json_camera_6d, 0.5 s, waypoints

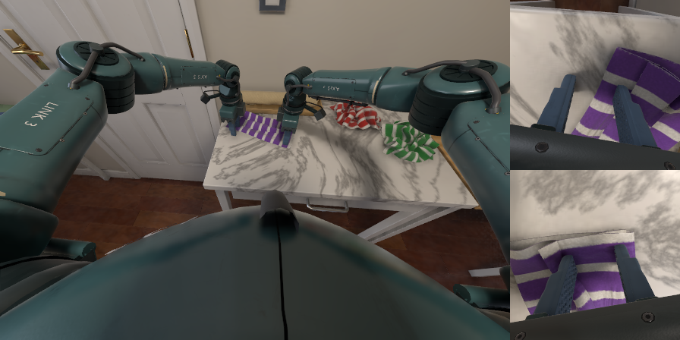R 118 -123 631, 0 55 84, -25 81 -53, 40. L -77 -163 665, 3 54 84, 24 -82 52, 40. Base. Head 6 54. Camera 1300, 0 -58 -81
{"right": {"position": [0.118, -0.123, 0.631], "rotation": [0.969, 0.204, -0.137, -0.246, 0.813, -0.528], "gripper": 0.040}, "left": {"position": [-0.077, -0.163, 0.665], "rotation": [-0.971, -0.187, 0.151, 0.239, -0.818, 0.522], "gripper": 0.040}, "base": [0.000, 0.000, 0.000], "head": [0.098, 0.951]}

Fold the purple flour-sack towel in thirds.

{"right": {"position": [0.120, -0.128, 0.637], "rotation": [0.972, 0.193, -0.136, -0.236, 0.814, -0.530], "gripper": 0.059}, "left": {"position": [-0.080, -0.151, 0.659], "rotation": [-0.972, -0.181, 0.150, 0.233, -0.819, 0.525], "gripper": 0.040}, "base": [0.000, 0.001, 0.000], "head": [0.099, 0.949]}
